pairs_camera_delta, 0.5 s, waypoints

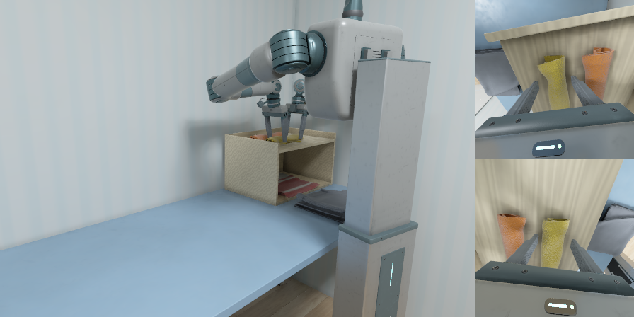R 295 -123 1771, -13 99 9, 69 16 -70, 85. L 200 -103 1679, 14 93 35, -70 -16 70, 85. Base. Camera 563, 1 -98 -22

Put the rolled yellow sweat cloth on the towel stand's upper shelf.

R: position x=+6 y=-36 z=-4 rotation rx=+0.2 ry=+0.1 rz=-0.3 grip=+5 | L: position x=-5 y=-34 z=-14 rotation rx=+0.4 ry=+0.0 rz=+0.0 grip=+5 | base forward=+0 left=+0 turn_left=+0.0
